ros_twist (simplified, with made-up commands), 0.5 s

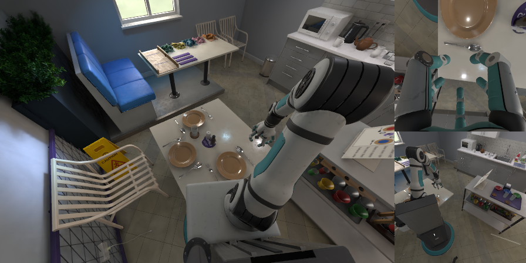R 426 -244 251, 0 0 -100, 95 -31 0, 74, tips 0 -45 146, 43 -14 147, 26 37 146, -26 36 147, -43 -14 146. Base. Head -5 54. Camera 16 181 947, 58 -5 -81, -9 -100 0

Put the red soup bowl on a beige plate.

twist: {linear: {x: 0.000, y: -0.002, z: 0.000}, angular: {x: 0.00, y: 0.00, z: 0.00}}
gripper: {position: 0.073}
thumb: {thumb_x: 0.000, thumb_y: 0.000, thumb_z: 0.000}
index: {index_x: 0.000, index_y: 0.000, index_z: 0.000}
middle: {middle_x: 0.000, middle_y: 0.000, middle_z: 0.000}
ring: {ring_x: 0.000, ring_y: 0.000, ring_z: 0.000}
little: {little_x: 0.000, little_y: 0.000, little_z: 0.000}
cmd_vel: {linear: {x: 0.009, y: -0.257}, angular: {z: -0.613}}
head: {pan: 0.00, tilt: 0.00}
